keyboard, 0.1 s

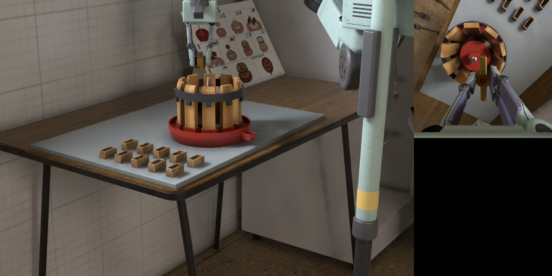R -20 340 1751, -1 100 1, -100 -1 5, 26. Camera 554, 0 30 95, 100 1 0

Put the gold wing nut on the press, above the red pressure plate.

> d4 f5 s5 q2 x9
